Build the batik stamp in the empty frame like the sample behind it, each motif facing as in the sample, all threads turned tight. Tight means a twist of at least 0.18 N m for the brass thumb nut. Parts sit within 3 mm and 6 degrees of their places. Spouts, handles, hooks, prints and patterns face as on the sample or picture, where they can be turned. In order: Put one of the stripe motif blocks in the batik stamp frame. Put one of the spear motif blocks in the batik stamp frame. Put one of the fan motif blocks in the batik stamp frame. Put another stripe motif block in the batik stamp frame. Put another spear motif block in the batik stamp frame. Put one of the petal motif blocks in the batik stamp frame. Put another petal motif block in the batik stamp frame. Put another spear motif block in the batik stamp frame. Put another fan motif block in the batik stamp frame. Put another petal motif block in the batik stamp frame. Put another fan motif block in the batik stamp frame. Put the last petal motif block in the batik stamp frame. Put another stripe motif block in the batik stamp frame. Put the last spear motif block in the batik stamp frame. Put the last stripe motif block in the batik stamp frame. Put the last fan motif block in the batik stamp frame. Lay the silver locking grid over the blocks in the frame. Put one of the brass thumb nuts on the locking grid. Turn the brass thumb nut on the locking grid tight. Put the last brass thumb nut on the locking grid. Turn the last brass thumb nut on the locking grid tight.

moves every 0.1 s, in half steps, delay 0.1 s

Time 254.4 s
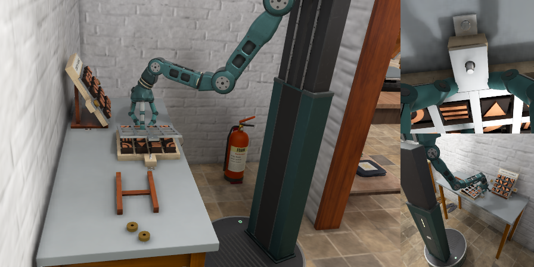C524 R452648593508595470592481465062t500481651i528516652m442533654e528594591

Rt500486499m483510495
Rt500486498i512507499m480511493
Rt500496500i506504500m481511492
R500508494506500500500t500504501i498499500m491505496
R500506494t500507502i495497501m500500501
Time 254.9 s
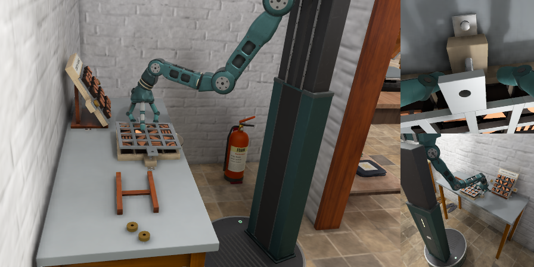C524 R453649593509595470592480465093t500466650i539523651m426543649e528594591

Rt500506501
hold
hold
Rt500501500
hold
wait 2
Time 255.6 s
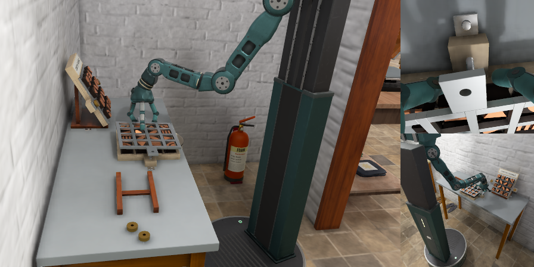C524 R452649592509595470592481465084t500474651i534520652m426543649e528594591

hold
R502500498502500500500
R500494500500500500500
R494490500
R490488500
R492488500t500499500
R494488500506500502500t500498500
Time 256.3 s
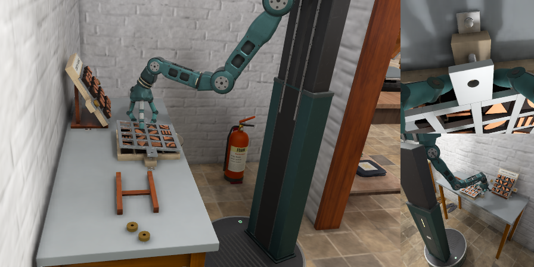C524 R452647592509595469592480465084t500474651i534520652m426543650e528594591

R496482500516500504500t500498501
R498478500524500505500i500500501
R500476500530500507500
R500474498532500507500t500499500i501500500
R502474496532500507500
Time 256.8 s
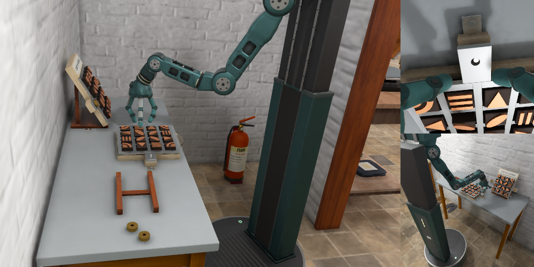C524 R451642593505599484592489463086t500472652i535520653m426543650e529595588

R502474494532500507500
R500478488530500507500
R496482482526500505500
R493490478516500504500
R493494480508500502500
